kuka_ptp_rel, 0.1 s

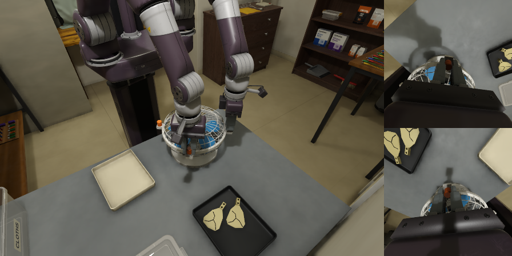R joints -2 31 42 77 0 30 -126, 470 -178 148, -1 0 -100, -79 -61 1, 17. L joints -23 47 25 70 0 38 -119, 494 3 147, -1 0 -100, 61 -79 -1, 17. Torso joints 816. Base. Camera 783 -473 632, -52 52 -68, 71 70 -2

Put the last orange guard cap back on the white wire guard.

R: PTP_REL {A1 0.05, A2 0.15, A3 0.03, A4 -0.08, A5 0.01, A6 -0.10, A7 -0.05}
R: GRIP(0.0)
L: PTP_REL {A1 0.00, A2 0.20, A3 0.03, A4 -0.11, A5 0.00, A6 -0.10, A7 0.00}
L: GRIP(0.0)
